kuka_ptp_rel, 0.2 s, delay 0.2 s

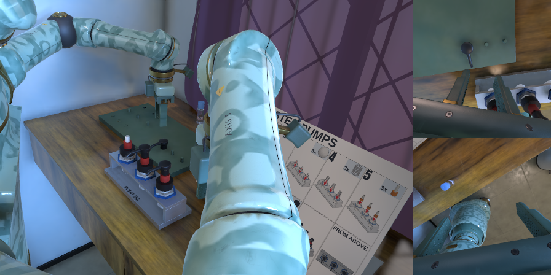R joints 126 53 -82 116 -117 134 -163, 441 -233 283, 0 0 -100, 0 -100 0, 110. L joints 119 60 -102 103 131 -107 72, 522 325 147, -1 -1 -100, -6 -100 1, 40. Torso joints 198. Base. Camera 259 -546 614, 37 78 -50, 92 -39 8

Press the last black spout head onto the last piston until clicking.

L: PTP_REL {A1 -3.63, A2 -0.29, A3 0.21, A4 -1.74, A5 -3.51, A6 3.69, A7 -2.89}
